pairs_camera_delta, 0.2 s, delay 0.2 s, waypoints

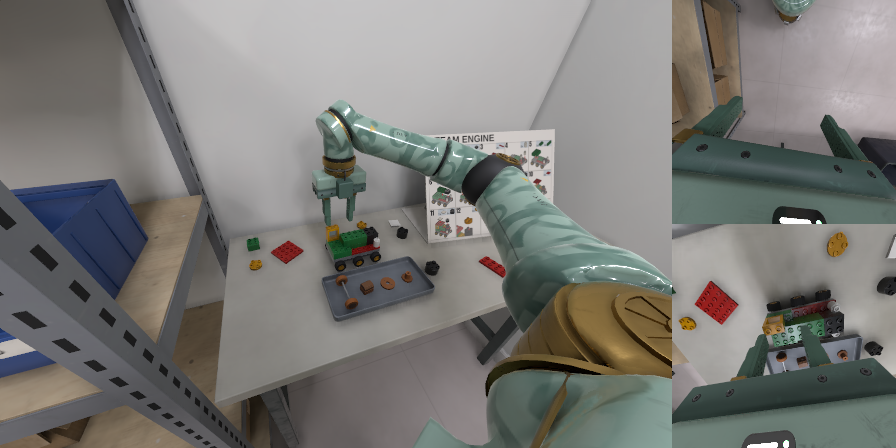R 7 -16 549, 0 81 59, 94 -20 27, 46. L -401 420 -108, 1 81 59, 20 58 -79, 110. Base. Head -42 36. Camera 429, 0 -81 -59

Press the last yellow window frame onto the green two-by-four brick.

R: position x=+111 y=+8 z=-8 rotation rx=-0.3 ry=+0.2 rz=-0.2 | L: position x=+0 y=+0 z=+0 rotation rx=+0.0 ry=+0.3 rz=+0.5 | base forward=+0 left=+0 turn_left=+0.0 | head pan=+0.0 tilt=-0.1
